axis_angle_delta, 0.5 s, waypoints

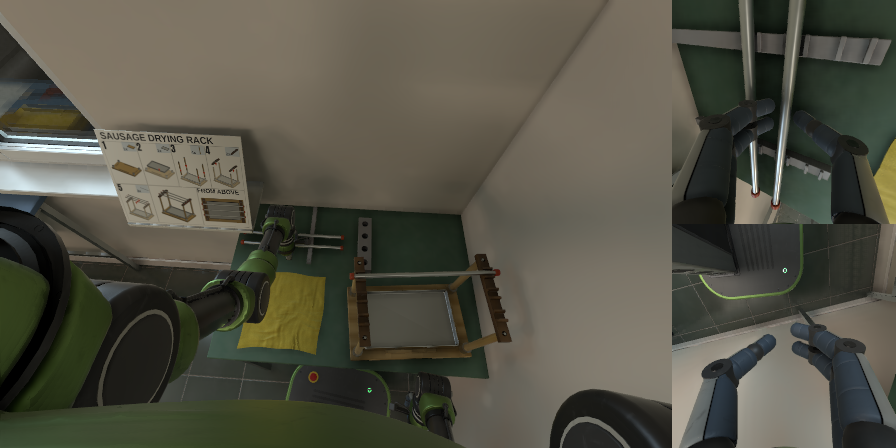R 105 -220 750, 7 0 -100, 100 0 7, 16, tips 0 -18 145, 12 16 146, -12 16 146. L 548 276 824, 39 5 -92, -91 -12 -39, 20, tips 0 19 145, 12 -18 146, -12 -18 147. Base. Camera 98 14 1825, 49 10 -86, 20 -98 0

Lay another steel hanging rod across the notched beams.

right position: 0.0 0.0 0.0; gripper: 1.6; index: 0.0 0.0 0.0; middle: 0.0 0.0 0.0
left position: 0.0 0.0 0.0; gripper: 0.6; thumb: 0.0 -0.7 0.0; index: 0.0 0.7 0.0; middle: 0.0 1.0 0.0
base: 0.0 0.0 0.0
